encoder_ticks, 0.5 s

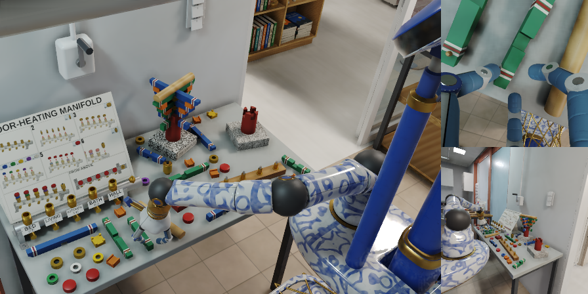R joints 88 -75 118 71 55 58 127, 395 508 783, 26 -2 -97, -5 -100 1, 38, tips 0 -28 147, 23 13 146, -23 14 147. Torso joints 489. Base. Camera -427 1038 1964, 56 -52 -64, -63 -77 9
3045,1194,3385,2851,2679,2712,3494,38,0,-28,147,23,13,146,-23,14,147,489,0,0,2048

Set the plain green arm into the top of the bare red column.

3058,1165,3396,2824,2690,2700,3500,39,0,-27,147,24,14,146,-23,14,146,489,0,0,2048
